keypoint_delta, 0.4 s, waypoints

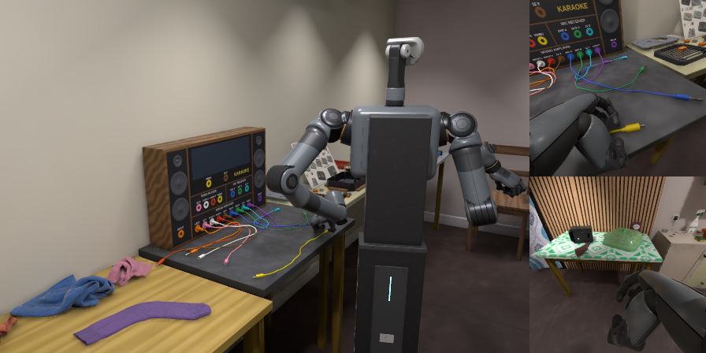R 988 496 1644, 33 84 43, 65 13 -75, 10, tips 17 28 107, 26 65 109, 6 44 75, -13 40 67. L 259 684 1720, 34 89 30, 81 -11 -58, 10, tips 18 -28 107, 26 -64 108, 6 -44 75, -13 -40 67. Base. Camera 702, 0 25 97, 100 1 0

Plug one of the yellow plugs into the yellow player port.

R500500500503501497497499503t501500500i500500500m500501500r500500501 L508512518493501507499500500t500500500i500500500m500500501r500500500 B500500500
